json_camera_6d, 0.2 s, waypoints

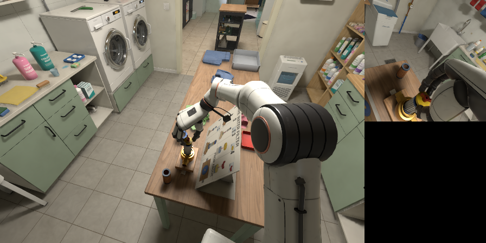R 31 89 812, 0 70 71, -97 17 -17, 32, tips 21 40 176, 34 93 178, 8 95 178, -14 61 80, -31 60 72. Camera 817, 0 -70 -71
{"arm": {"position": [0.031, 0.089, 0.812], "rotation": [0.245, 0.692, -0.679, -0.970, 0.173, -0.173], "gripper": 0.032, "thumb": [0.021, 0.040, 0.176], "index": [0.034, 0.093, 0.178], "middle": [0.008, 0.095, 0.178], "ring": [-0.014, 0.061, 0.080], "little": [-0.031, 0.060, 0.072]}}

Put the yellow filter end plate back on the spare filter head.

{"arm": {"position": [0.031, 0.093, 0.814], "rotation": [0.245, 0.692, -0.679, -0.970, 0.173, -0.174], "gripper": 0.018, "thumb": [0.022, 0.056, 0.172], "index": [0.033, 0.085, 0.176], "middle": [0.008, 0.085, 0.175], "ring": [-0.014, 0.062, 0.079], "little": [-0.031, 0.060, 0.072]}}
